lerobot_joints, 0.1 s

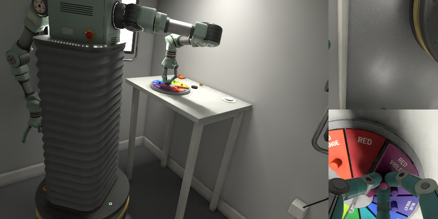R joints 64 84 -85 136 -136 92 113, 289 -379 919, 0 -1 -100, -5 100 -1, 7, tips 0 -11 145, 10 6 145, -11 6 145. L joints 7 42 -90 58 -164 20 -25, 106 387 456, 0 0 -100, 0 -100 0, 142, tips 0 82 147, 71 -41 147, -71 -41 147. Torso joints 432. Base. Camera -1027 -555 1288, 92 12 -38, 18 -97 13
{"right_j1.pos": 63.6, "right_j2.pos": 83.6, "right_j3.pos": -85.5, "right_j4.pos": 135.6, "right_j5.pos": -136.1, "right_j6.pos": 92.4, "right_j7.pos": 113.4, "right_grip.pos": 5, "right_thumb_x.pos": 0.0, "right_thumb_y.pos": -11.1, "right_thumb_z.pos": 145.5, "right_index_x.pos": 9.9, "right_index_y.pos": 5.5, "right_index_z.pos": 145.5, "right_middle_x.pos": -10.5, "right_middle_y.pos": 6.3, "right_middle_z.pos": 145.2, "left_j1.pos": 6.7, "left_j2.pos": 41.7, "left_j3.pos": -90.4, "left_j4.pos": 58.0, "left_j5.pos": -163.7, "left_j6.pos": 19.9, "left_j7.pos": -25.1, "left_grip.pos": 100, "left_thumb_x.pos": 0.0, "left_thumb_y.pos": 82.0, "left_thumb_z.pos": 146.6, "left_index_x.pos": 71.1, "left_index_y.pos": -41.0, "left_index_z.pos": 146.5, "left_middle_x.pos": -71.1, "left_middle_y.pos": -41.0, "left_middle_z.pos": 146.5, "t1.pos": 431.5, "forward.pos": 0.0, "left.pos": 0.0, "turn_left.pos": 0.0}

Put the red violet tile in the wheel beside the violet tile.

{"right_j1.pos": 63.0, "right_j2.pos": 83.7, "right_j3.pos": -85.8, "right_j4.pos": 135.3, "right_j5.pos": -136.3, "right_j6.pos": 91.6, "right_j7.pos": 113.7, "right_grip.pos": 0, "right_thumb_x.pos": 0.0, "right_thumb_y.pos": 1.7, "right_thumb_z.pos": 138.6, "right_index_x.pos": -6.8, "right_index_y.pos": -4.1, "right_index_z.pos": 134.7, "right_middle_x.pos": 5.9, "right_middle_y.pos": -3.4, "right_middle_z.pos": 135.0, "left_j1.pos": 6.7, "left_j2.pos": 41.8, "left_j3.pos": -90.4, "left_j4.pos": 58.0, "left_j5.pos": -163.7, "left_j6.pos": 19.9, "left_j7.pos": -25.1, "left_grip.pos": 100, "left_thumb_x.pos": 0.0, "left_thumb_y.pos": 82.0, "left_thumb_z.pos": 146.6, "left_index_x.pos": 71.1, "left_index_y.pos": -41.1, "left_index_z.pos": 146.5, "left_middle_x.pos": -71.1, "left_middle_y.pos": -41.0, "left_middle_z.pos": 146.5, "t1.pos": 431.5, "forward.pos": 0.0, "left.pos": 0.0, "turn_left.pos": 0.0}
